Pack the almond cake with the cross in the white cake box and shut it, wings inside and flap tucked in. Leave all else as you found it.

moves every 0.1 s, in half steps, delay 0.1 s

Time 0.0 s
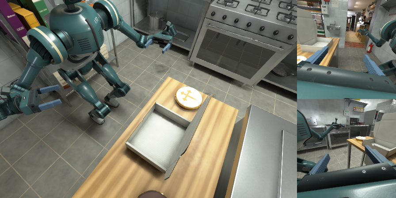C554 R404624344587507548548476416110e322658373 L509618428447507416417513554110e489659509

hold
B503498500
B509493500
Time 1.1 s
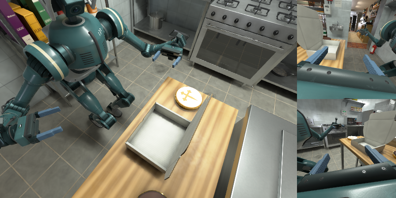C554 R417624311587507549549476416110e334658343 L522618395447507415416513553110e501659480

B538471500
B533476500
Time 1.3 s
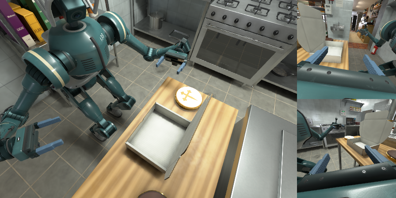C554 R421624300587507549549476416110e338658331 L526618384447507415416513553110e505659469

B526481501
B518486501
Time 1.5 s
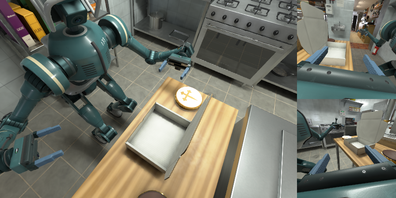C554 R425624292587507549549476416110e342658323 L529618376447507415416513553110e509659460

B509493500
hold
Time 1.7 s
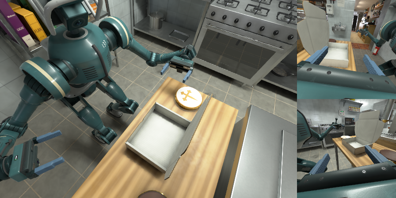C554 R426624288587507549549476416110e344658317 L531618372447507415416513553110e511659455

hold
hold
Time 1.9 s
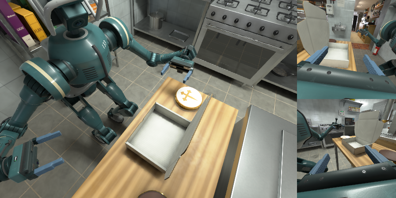C554 R426624288587507549549476416110e344658316 L531618372447507415416513553110e511659454

hold
hold
R527502515 L511504503507502498500
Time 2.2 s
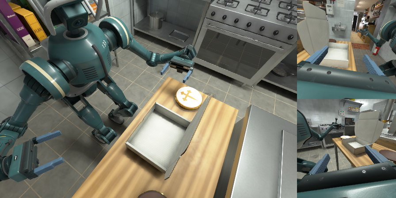C554 R426624288587507549549476416110e344658317 L531618373447507415416513553110e511659454

R557504530 L524508507515504495500
R579506539500498500500 L531512508520504494500
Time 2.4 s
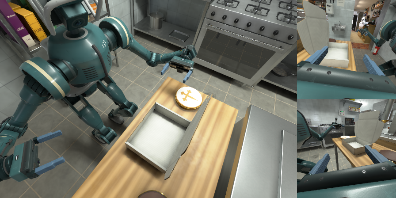C554 R429624289587507549549476416110e345659317 L532618373447509416417513554110e512658454

R587506545499498501500 L530512506520504494500
R589508546 L531514508521502495500
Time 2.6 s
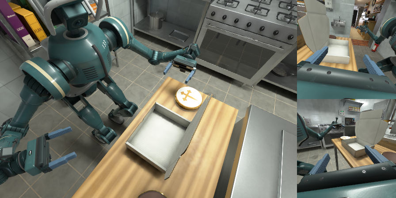C554 R437625294587507549549476416110e346659315 L535620374446516418418510556110e515654454

R591508546499498501500e518488459 L536516509524502492500
R592508546499498504500 L538516509525504491500
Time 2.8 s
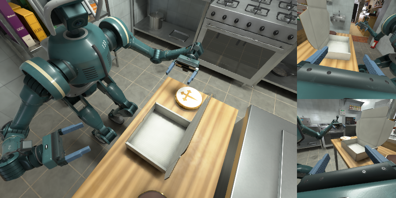C554 R447626299586508550550476417110e348659312 L539621374445523420419507558110e518651454

R593508548499498504497 L541516509525504491497
R592508549497498506500 L541518509527500490500e527452498
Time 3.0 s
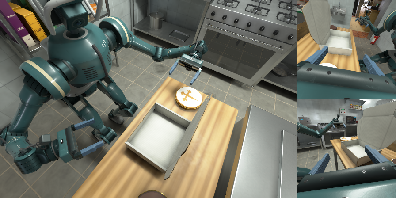C554 R457627304586510551551476418110e351657306 L543623375445532423420505560110e521646453

R590508548497498509500 L541520509525500488500e523450505
R587508548497498509500 L538520509522500488500e520452505
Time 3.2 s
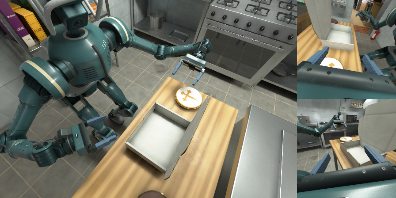C554 R467628310585512551553477418107e355654298 L547625376446542427420501560107e524640452

R583510544496498510500e576472435 L538520509521498487500e517454505
R582512542492498514500e604508458 L537520511522498485500e516460498
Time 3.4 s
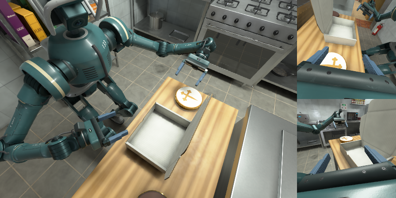C554 R477629315584515552554477419107e361648289 L552627377448550431420500561107e527635453

R586512543492498517497e624524475 L538522512521498484500e513464495
R586514546489498523500e634512479 L537524511519500483500e510464498
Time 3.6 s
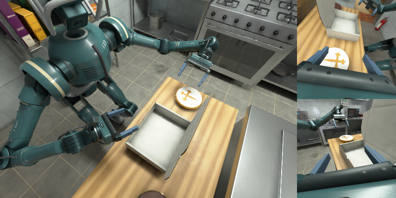C554 R486630320582521553556478420107e373649284 L556629378451559436420499560107e528630453

R587516548485496530500e648496484 L540524513518500481500e510462501
R587518548480496539500e661478491 L541522515519500480500e508466497
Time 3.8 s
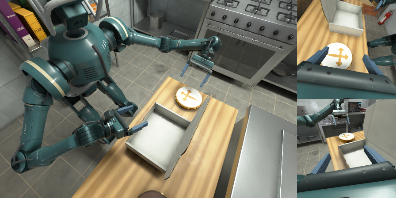C554 R495632325580529553559480422104e387651282 L560632380455566440420499560107e530626452

R586522549474496547500e670458502 L540522516519502480497
R583524546471498550500 L539522518518504481500
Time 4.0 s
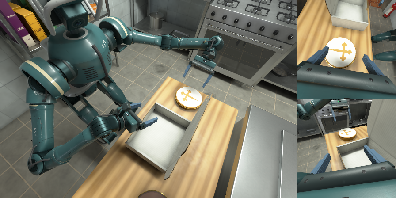C554 R505634331573544552564483425104e405649281 L565634381460574445420501560107e531622452

R582522545471498550500 L537520519519506483500
R580520546473498546500 L536518520521508484500
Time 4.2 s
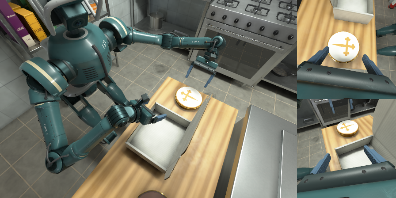C554 R514637336563562547567488427104e423643283 L569637383465580451421502561104e531620450

R582518545474498542500 L537516519519508483500
R583518546475498537500 L533514518517508486500
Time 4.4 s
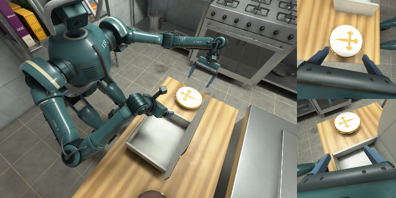C554 R523639341550576541570493429104e439635288 L573639385469586459423502564104e532617448

R583516546478500532497 L526510516515508490497
R574512541482500524497 L524506515514506491497
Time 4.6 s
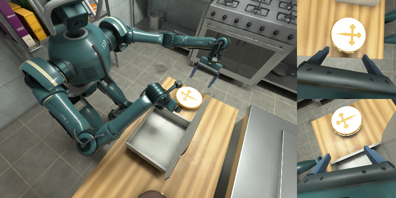C554 R532641346538586534571497430104e452626296 L577641387472590465425502566104e532615445

R560510533488500519500 L523506514513506493500
R539506520492500511500 L514504511510504496500
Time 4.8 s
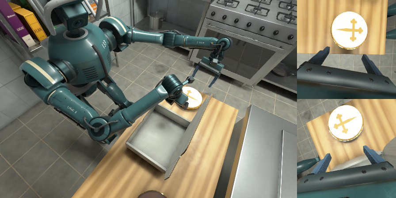C554 R541642350529592528572499430101e461619307 L579642389474592471427501568101e533612443

R514502508
L501500501501500499500
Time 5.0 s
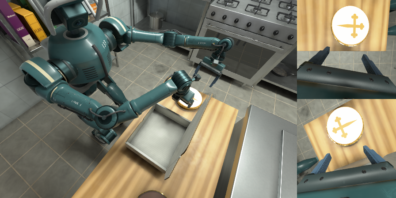C554 R545643353524594525572500430101e465614314 L581642390476594475428500570101e533611441

hold
hold
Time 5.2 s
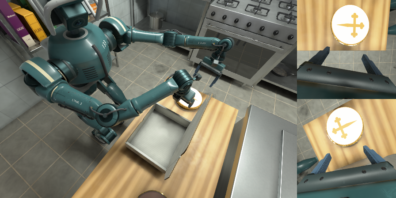C554 R545643353524594524572500430101e466614315 L581642390476594476428500570101e533611441

hold
hold
R503520500 L493518493500502500500
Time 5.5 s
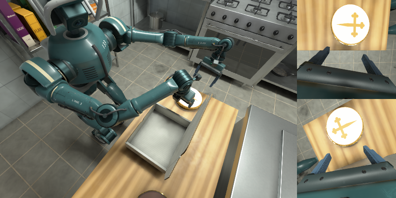C554 R545643353524594524572500430101e466614315 L581642390476594476428500570101e533611441

R506540503 L487534488
R509548505 L487544485
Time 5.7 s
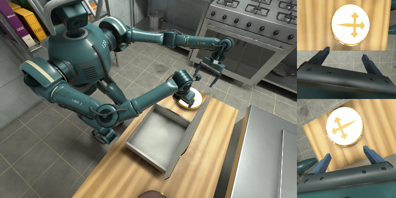C554 R546645353524594524572500430101e465615315 L581643390476594476429500570101e533612441

R510546507500502500500 L487544485
R511544508 L487544488
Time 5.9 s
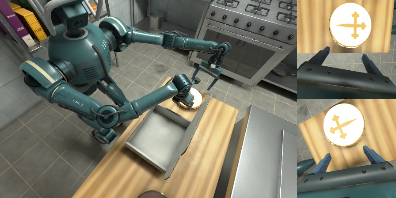C554 R546649353524594525572500430101e465618315 L580647389476594476429500570101e532615442

R510542510 L488542489
R509534511 L488534489
